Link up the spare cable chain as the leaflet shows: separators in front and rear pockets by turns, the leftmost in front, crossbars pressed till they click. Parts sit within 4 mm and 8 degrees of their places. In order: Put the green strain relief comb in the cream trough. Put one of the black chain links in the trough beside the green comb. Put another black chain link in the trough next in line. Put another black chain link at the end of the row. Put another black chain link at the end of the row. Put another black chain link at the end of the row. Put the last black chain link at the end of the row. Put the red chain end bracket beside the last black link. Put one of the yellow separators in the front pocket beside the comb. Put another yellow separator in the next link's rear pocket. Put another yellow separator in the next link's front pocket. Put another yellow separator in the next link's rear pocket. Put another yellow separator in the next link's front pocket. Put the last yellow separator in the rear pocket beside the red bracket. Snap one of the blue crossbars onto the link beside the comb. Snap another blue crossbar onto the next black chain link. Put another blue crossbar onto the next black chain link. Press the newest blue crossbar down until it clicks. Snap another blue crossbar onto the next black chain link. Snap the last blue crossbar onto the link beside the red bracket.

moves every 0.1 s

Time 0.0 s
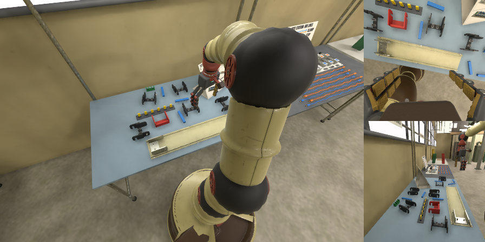C554 R533645387500600500581500559132e533532292

R500498499500500500460
R495501503500499500460
R487506509500497500460
R477513518501493499500
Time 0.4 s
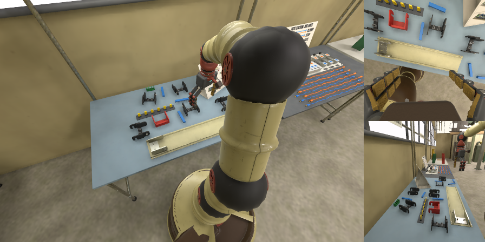C554 R530646390500600500579500561131e533533295

R467518526501489499500
R459522532502484499460
R455525536502480499460
R453526537503477499460
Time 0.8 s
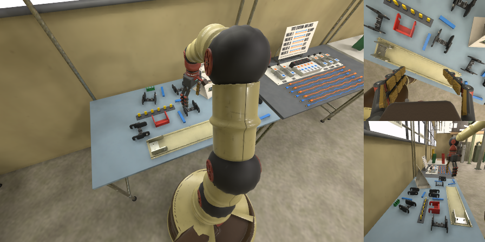C554 R514656403502600501563498578101e528538308

R452526538503475499460
R452526538503473500460
R452526538503472500460
R452526539504472500464
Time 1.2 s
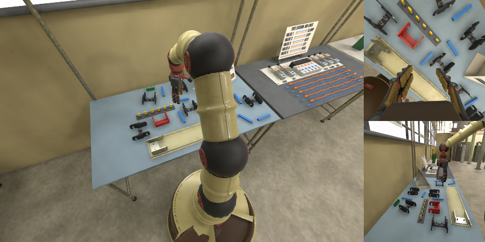C554 R494667419503600505531495595065e519547324

R452526539505472500500
R452526539504473501500
R452526539504474501500
R453525538504476501500
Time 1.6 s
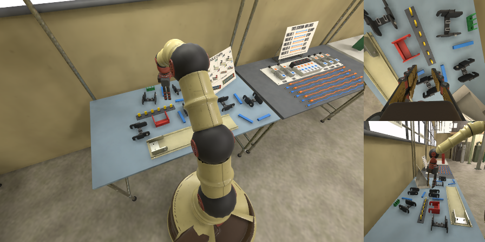C554 R478677433501600508499492600042e509559339

R454525537504479501500
R458522533503483501500
R464519529503487501500
R473514523503491501500
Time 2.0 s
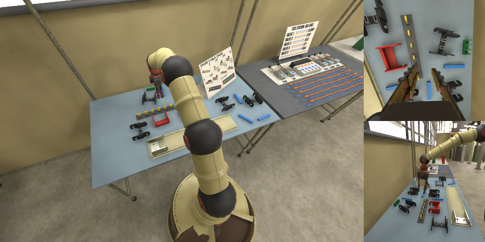C554 R459688447498599511473489596042e500574349

R481509516502495501500
R489504509
hold
R499498500501500501500
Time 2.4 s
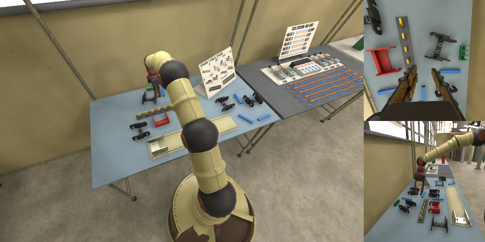C554 R455690451497599512470488595042e497581353

hold
hold
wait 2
R501497498
hold
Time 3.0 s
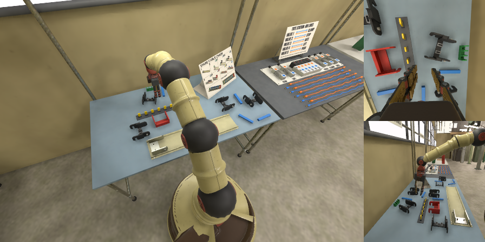C554 R455690451496599512470487595042e497580353

hold
hold
hold
B502499500
B507496500
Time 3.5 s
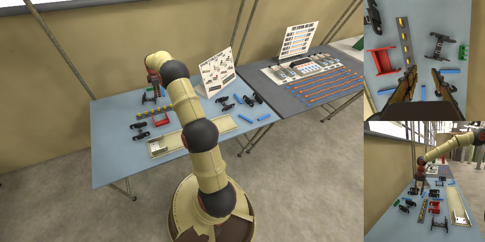C554 R455690451496599512470487595042e497580353

B513493500
B520489500
B526486500
B530483500
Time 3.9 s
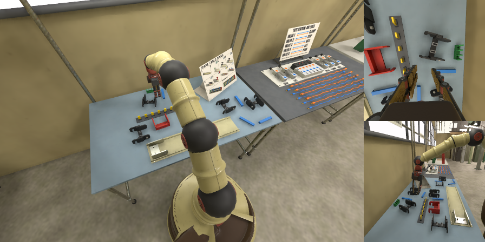C554 R455690452496599513470487595042e497581354

B532482500
R502497498 B533482501
B533483501
B530484500
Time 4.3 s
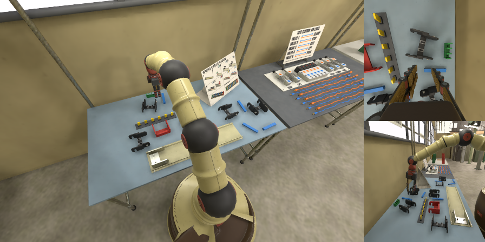C554 R455690451496599512470487595042e497580355

B525486500
B520489500
B513493500
B506497500
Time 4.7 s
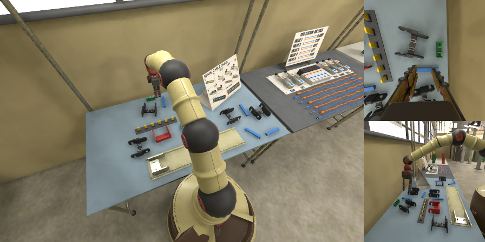C554 R455690450496599512470487595042e498579351

hold
hold
hold
hold
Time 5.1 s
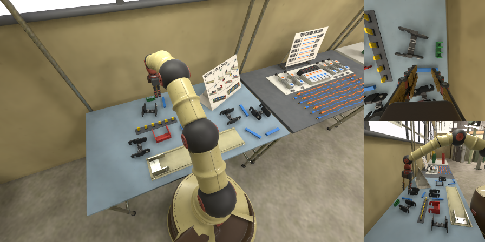C554 R455690451496599512470487595042e498580353

hold
hold
hold
R492503505
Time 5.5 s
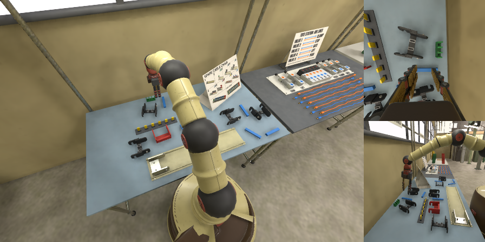C554 R455690451496599512470487595042e498580353

R483509513
R473517523
R468520528
R468521527
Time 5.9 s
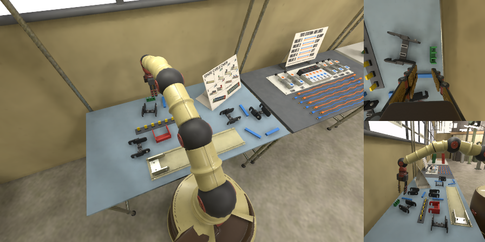C554 R447695458497599512470488595042e491595360

R471520524
R478517518
R485516512
R492511506
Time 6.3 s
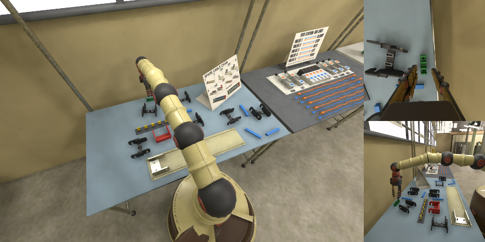C554 R437703466497599511470488595042e486618366

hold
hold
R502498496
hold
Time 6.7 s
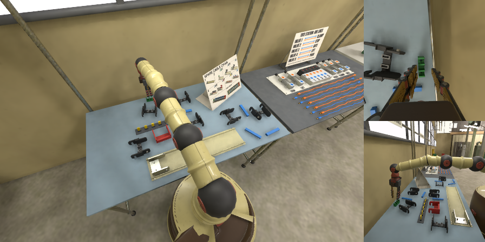C554 R435706468496599512470487595042e485622367

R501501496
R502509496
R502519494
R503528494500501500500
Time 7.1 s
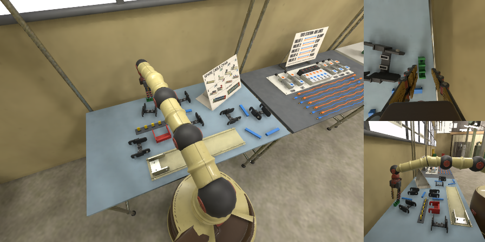C554 R435708468496599512470487595042e485623367

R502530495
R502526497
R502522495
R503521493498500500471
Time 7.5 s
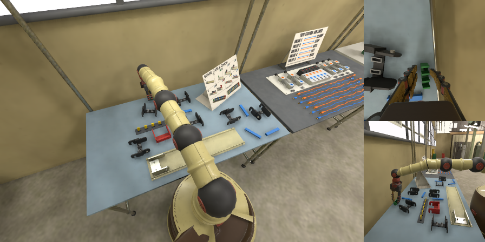C554 R434717470496599515471485595043e485628368

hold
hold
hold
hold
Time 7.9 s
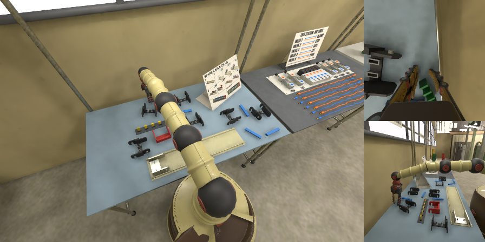C554 R435722467496599512471488595034e485630367

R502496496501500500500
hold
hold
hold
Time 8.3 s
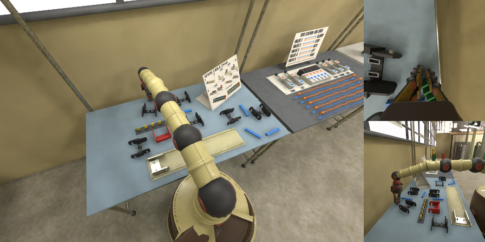C554 R435722468496599512471487595015e485629367

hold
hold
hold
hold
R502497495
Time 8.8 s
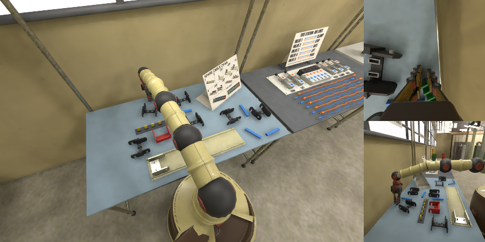C554 R435722467496599512471487595015e485629367

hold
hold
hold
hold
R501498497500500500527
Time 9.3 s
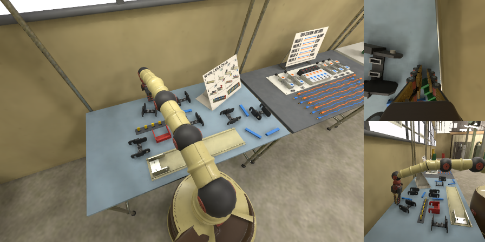C554 R435722467496599512471487595015e485628367

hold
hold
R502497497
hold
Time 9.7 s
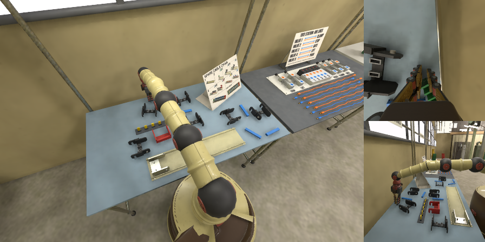C554 R435722467496599512471487595016e485628367

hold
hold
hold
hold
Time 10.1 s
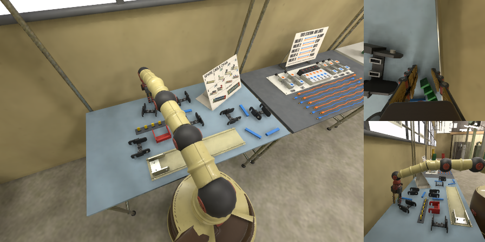C554 R435722467496599512471487595041e485628367

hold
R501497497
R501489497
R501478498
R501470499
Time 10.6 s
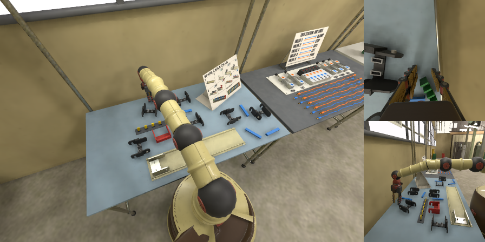C554 R435718467496599512471487595042e485625366

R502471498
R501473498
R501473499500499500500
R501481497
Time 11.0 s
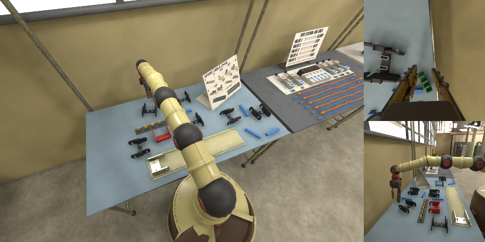C554 R435709468496599512471487595042e485621367

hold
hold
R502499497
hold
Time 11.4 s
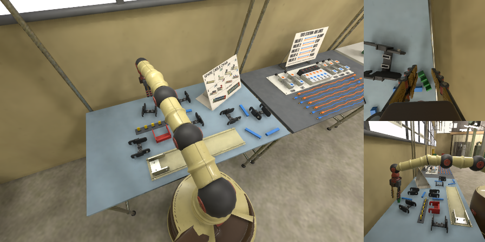C554 R435706468496599512470487595042e486620366

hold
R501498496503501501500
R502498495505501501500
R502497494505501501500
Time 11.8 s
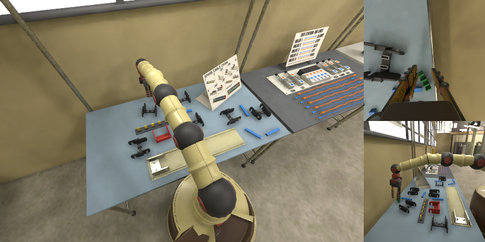C554 R435706468496599514471485595042e486615364

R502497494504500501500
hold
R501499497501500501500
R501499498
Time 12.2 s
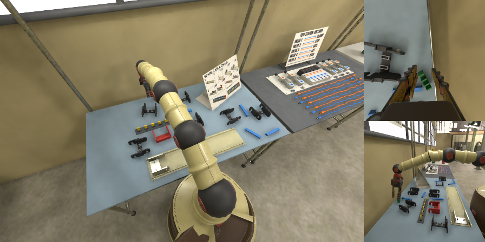C554 R435706467494598519471480594042e487609363

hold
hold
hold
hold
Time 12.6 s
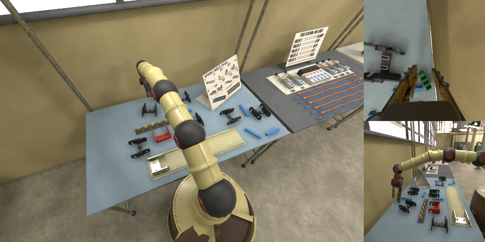C554 R436706467494598519472480594042e487609363

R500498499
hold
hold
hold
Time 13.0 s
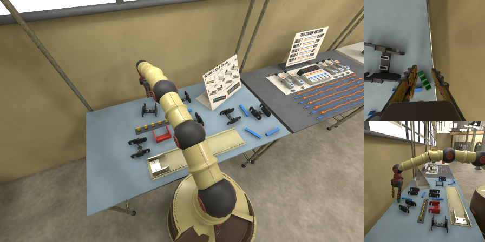C554 R435706467494598519472480594042e487609363

R507489493500503500500
R514479487500506499500
R526467479499511499500
R535462470498516500500
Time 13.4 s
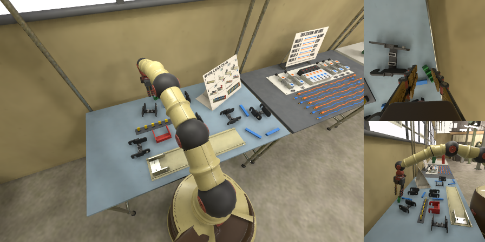C554 R442698461497598519482481596042e489598359

R543460464496521500500
R547459461496524500500
R549461460495527500500
R549461460494530500500
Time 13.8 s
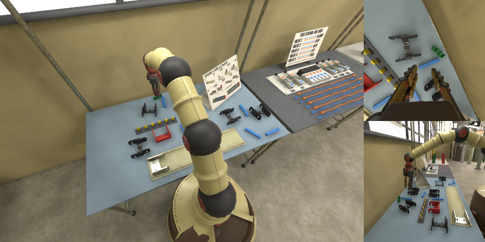C554 R460682447501599515516485598042e498575349

R549461460494532500500
R548460460494534501500
R548460459494535502500
R547460459494536503500
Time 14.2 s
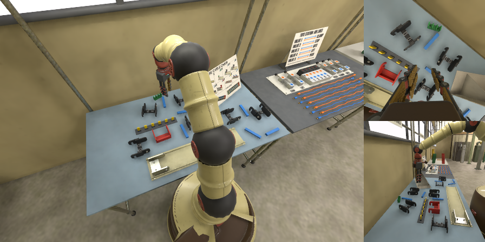C554 R480667431503600507558493581042e509558337

R546461461494536503500
R543464465495536503500
R531478480496536504500
R515494499496536504500
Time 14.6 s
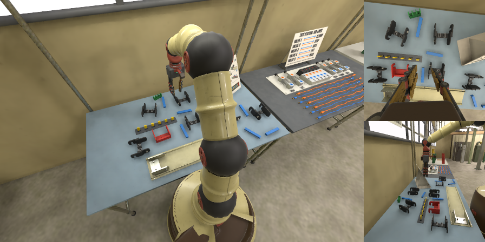C554 R494656421499600501590501543042e519547326

R492515522496535504500
R473529537498535504500
R462538544499535505500
R461538544501535505500
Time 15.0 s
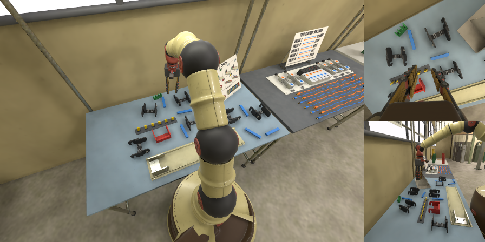C554 R484668435493600499600507496042e516558338

R461537543502534506500
R460536543503533505500
R460537545504531505500
R459538546504529504500
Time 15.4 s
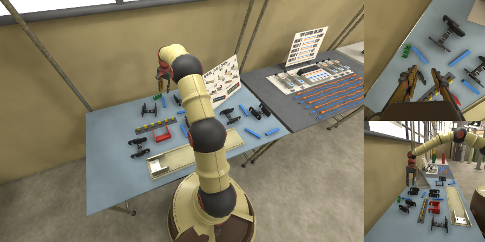C554 R468684453488599506587513453042e508575353

R460539545504526504500
R462537543504523504500
R467535537504518503500
R473530530504514502500
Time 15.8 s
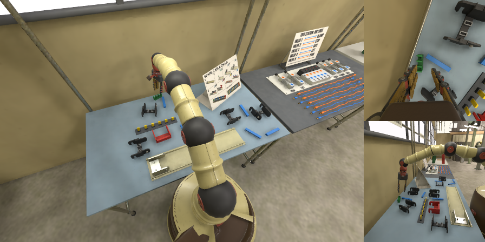C554 R454699469488599512569517430042e500599364

R481524520503509502500
R488517511503505501500
R495508504
R498502500
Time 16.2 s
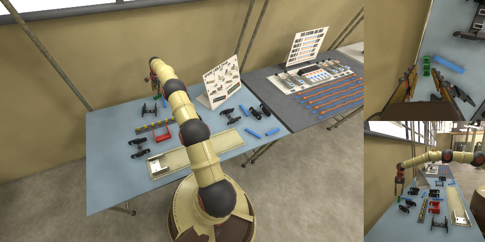C554 R450706474488598514564519426042e496612368

hold
hold
R500509499
R499520499
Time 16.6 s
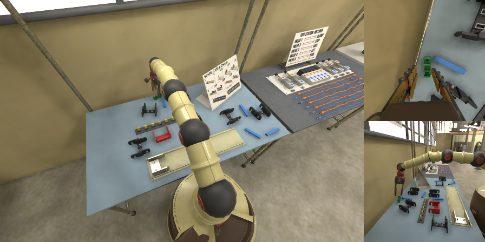C554 R450708475488598515564520426042e496612369

R499531498
R499532499
R500527498
R501518498501500501500
